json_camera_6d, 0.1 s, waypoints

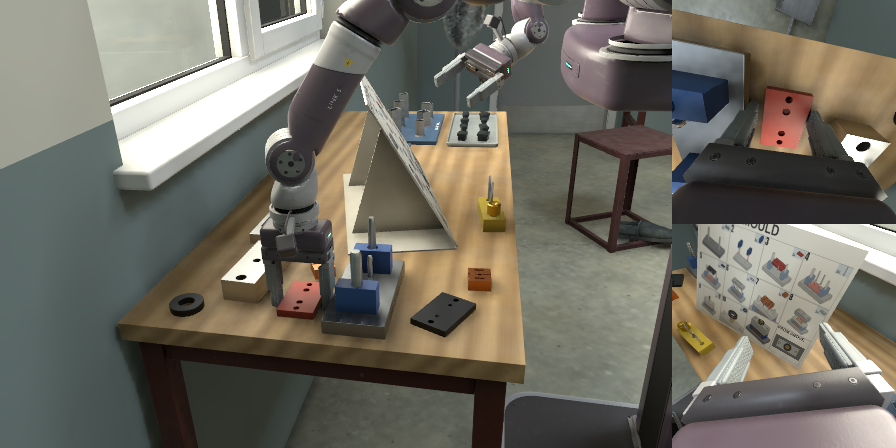R 263 -296 1272, -78 60 -16, -56 -57 61, 94. L -51 111 873, 5 91 41, -97 -5 24, 69. Base. Camera 471, -6 -91 -41
{"right": {"position": [0.263, -0.296, 1.272], "rotation": [-0.275, -0.562, -0.780, -0.561, -0.565, 0.605], "gripper": 0.094}, "left": {"position": [-0.051, 0.111, 0.873], "rotation": [-0.243, 0.413, -0.878, -0.968, -0.055, 0.243], "gripper": 0.069}, "base": [0.000, 0.000, 0.000]}

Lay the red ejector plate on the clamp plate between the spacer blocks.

{"right": {"position": [0.263, -0.296, 1.271], "rotation": [-0.274, -0.559, -0.783, -0.563, -0.567, 0.602], "gripper": 0.094}, "left": {"position": [-0.051, 0.110, 0.872], "rotation": [-0.244, 0.409, -0.879, -0.968, -0.051, 0.245], "gripper": 0.023}, "base": [0.000, 0.000, 0.000]}
